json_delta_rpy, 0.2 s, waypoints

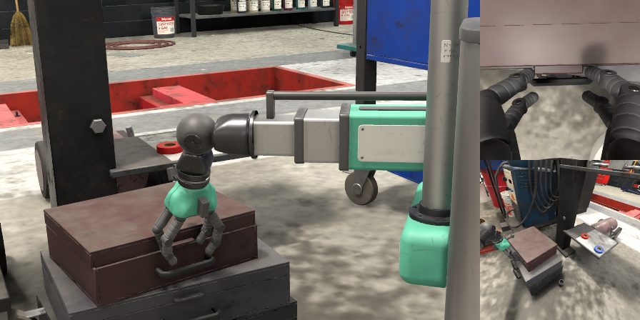R -3 630 312, 16 21 -96, 79 -61 0, 62, tips 18 -39 147, 18 39 147, -18 39 147, -18 -39 147. Camera -1083 115 827, 90 33 -28, 34 -94 -3

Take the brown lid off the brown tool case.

{"arm": {"position": {"x": 0.1, "y": 0.0, "z": 0.4}, "rotation": {"roll": -0.1, "pitch": 0.0, "yaw": -0.1}, "grip": 0.36, "thumb": {"thumb_x": 0.0, "thumb_y": 4.9, "thumb_z": 0.0}, "index": {"index_x": 0.0, "index_y": -11.7, "index_z": 0.0}, "middle": {"middle_x": 0.0, "middle_y": -11.7, "middle_z": 0.0}, "ring": {"ring_x": 0.0, "ring_y": 11.8, "ring_z": 0.0}}}
